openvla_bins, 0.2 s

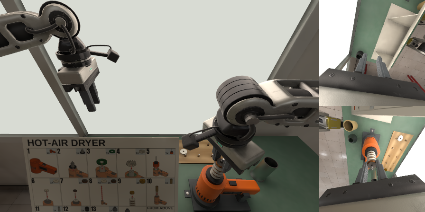R 162 146 334, 17 74 65, -39 -55 73, 23. L -198 -7 385, 0 80 61, 8 60 -79, 28. Base. Head 9 37. Camera 1359, 0 -80 -61

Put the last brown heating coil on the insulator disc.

128 128 128 128 128 128 79 128 128 128 128 128 128 66 128 128 128 128 128
